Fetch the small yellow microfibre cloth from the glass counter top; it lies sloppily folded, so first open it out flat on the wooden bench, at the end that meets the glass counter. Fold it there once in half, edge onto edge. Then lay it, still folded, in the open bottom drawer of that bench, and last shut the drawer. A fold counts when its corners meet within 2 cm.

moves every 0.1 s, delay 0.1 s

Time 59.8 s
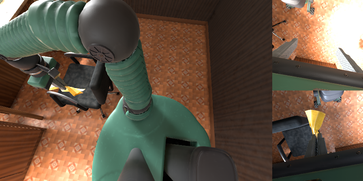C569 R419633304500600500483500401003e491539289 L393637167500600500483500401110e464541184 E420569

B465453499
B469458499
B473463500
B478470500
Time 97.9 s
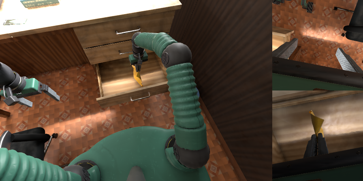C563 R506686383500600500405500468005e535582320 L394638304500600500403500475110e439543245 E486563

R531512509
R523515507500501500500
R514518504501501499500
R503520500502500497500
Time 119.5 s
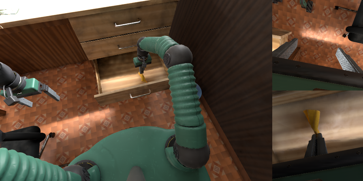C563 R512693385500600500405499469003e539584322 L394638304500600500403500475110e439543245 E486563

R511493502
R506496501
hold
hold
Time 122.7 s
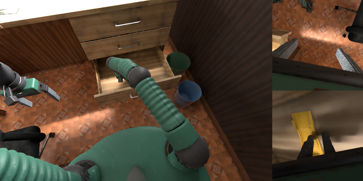C563 R492712379539591512413541472025e504607317 L395638304500600500403500475110e439543245 E486563

R498485499
R499478499
R505473500
R513470501
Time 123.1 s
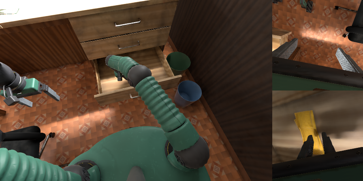C563 R491705379539591512413540472025e505601316 L395638304500600500403500475110e439543245 E486563

R522468504
R529469505499500502500
R532474506498500506500
R533480506497500510497
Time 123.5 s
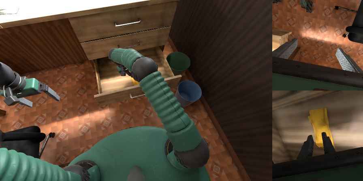C563 R501693381536592512412538472025e513588316 L395638304500600500403500475110e439543245 E486563

R534486506495500514500
R533489506494500517500
R532490506494500518500
R529491506495500517500
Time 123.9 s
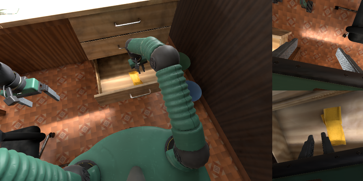C563 R513689383520598507407521470022e527580318 L394638304500600500403500475110e439543245 E486563

R522493504496500513500
R515495502497500509497
R507497500
R502498500
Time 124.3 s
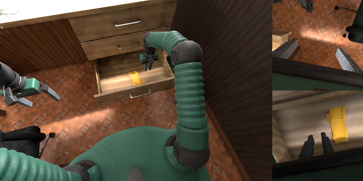C563 R522686385501600501405502469019e542579320 L394638304500600500403500475110e439543245 E486563

hold
hold
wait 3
R499503496
R497509492500500500503
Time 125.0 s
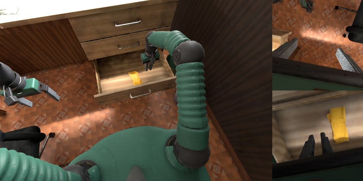C563 R522686385500600500405500469019e543579320 L394638304500600500403500475110e439543245 E486563

R493518487
R490525484500500500504
R489528481
R490527481
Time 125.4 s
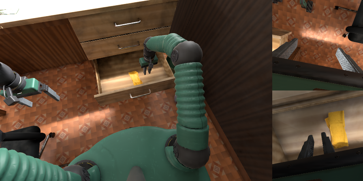C563 R519695380500600500405500469023e540580320 L394638304500600500403500475110e439543245 E486563

R492521485
R495513490
R497505495500500501500
R499501498
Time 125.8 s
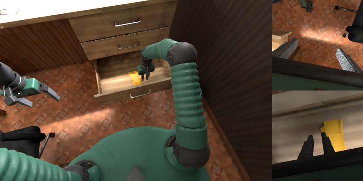C563 R516703374500600500405500469023e538582321 L394638304500600500403500475110e439542245 E486563

hold
hold
hold
R498498502
R494498506
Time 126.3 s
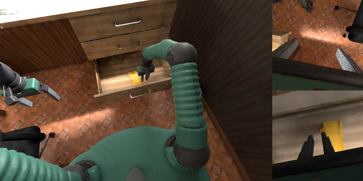C563 R516703374500600500405500469023e539582321 L394638304500600500403500475110e439543245 E486563

R489499513
R486499518501500500503
R484499520
R484499519
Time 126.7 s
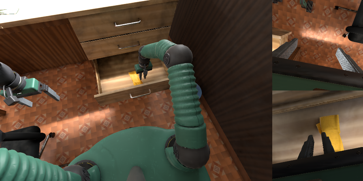C563 R511703380500600500405500469026e535588323 L394638304500600500403500475110e439542245 E486563

R487499515
R492499510
R497499504500500500500
hold
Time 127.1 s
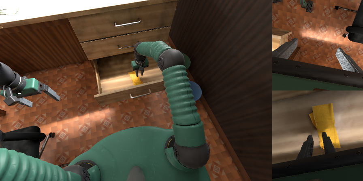C563 R507704386500600500405500469026e533593325 L394638304500600500403500475110e439542245 E486563

hold
hold
R499501503501500500497
R498504506
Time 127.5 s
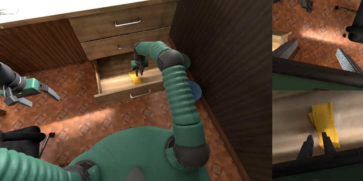C563 R506704386500600500405500469023e532594325 L394638304500600500403500475110e439543245 E486563

R498508508500501500496
R498511510500501500495
R498512508
R499511504
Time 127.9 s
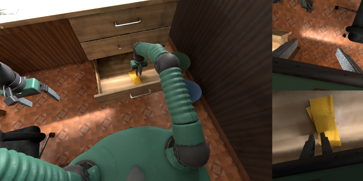C563 R505708390500600500405500470018e531600326 L394638304500600500403500475110e439542245 E486563

R500508502
R500505501
R500502500501500500497
hold
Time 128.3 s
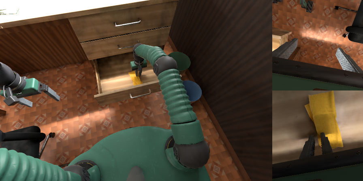C563 R505712391500600500405500470015e530604327 L394638303500600500403500475110e439542245 E486563

hold
R500498500500500500494
hold
hold
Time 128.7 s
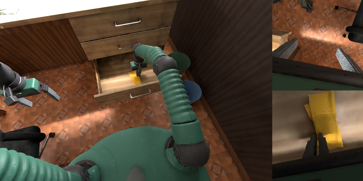C563 R505712391500600501405500470008e530605327 L394638303500600500403500475110e439542245 E486563

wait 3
R501499499500500500503
R501499499500500500503
R501498499500500500496
R500498499
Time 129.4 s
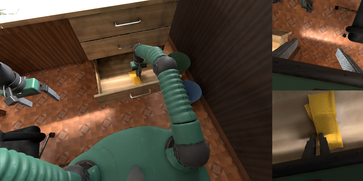C563 R505712391500600500405501470011e530605327 L394638304500600500403500475110e439542245 E486563

hold
R500499500500500500497
hold
R500498499500500500505
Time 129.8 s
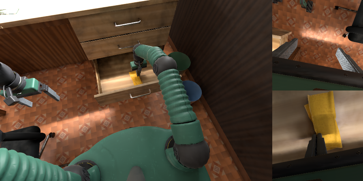C563 R505712391500600500405501470002e530605327 L394638304500600500403500475110e439542245 E486563

hold
R501498499500500500495
hold
hold
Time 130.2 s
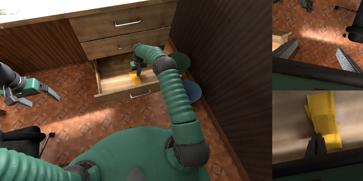C563 R505712391501600500405501470002e530605327 L394638304500600500403500475110e439542245 E486563

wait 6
R498495499
R496490498
R492483497
R489477495
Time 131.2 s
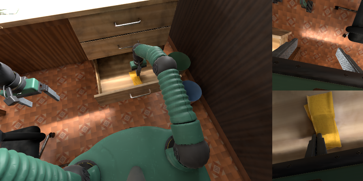C563 R504709390501600500405501470002e529602327 L394638303500600500403500475110e439542245 E486563

R485476493500498500500
R482478492500497500500e496488496
R479482491500496500500
R479485492500496500500
